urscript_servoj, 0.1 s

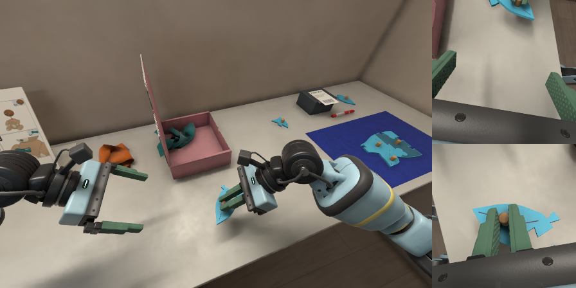R joints 72 35 -54 118 -98 71 -32, 408 -22 84, -9 70 -70, 99 12 0, 13. L joints 49 62 -22 135 -86 64 -30, 387 170 143, 15 -75 -64, -98 -18 -1, 110. Torso joints 385. Base. Head 0 46. Camera 203 0 509, 70 0 -72, 0 -100 0
servoj([1.2570, 0.6148, -0.9340, 2.0569, -1.7058, 1.2413, -0.5622]) # right
rq_move(226) # right
servoj([0.8500, 1.0815, -0.3857, 2.3489, -1.5009, 1.1098, -0.5192]) # left
rq_move(0) # left
set_torso([0.385])
set_base([0.000, 0.000, 0.0000])
set_head([0.0007, 0.7998])

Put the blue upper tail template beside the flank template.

servoj([1.2171, 0.7039, -0.8752, 2.0708, -1.7210, 1.1880, -0.5164]) # right
rq_move(254) # right
set_base([0.000, 0.000, 0.0002])
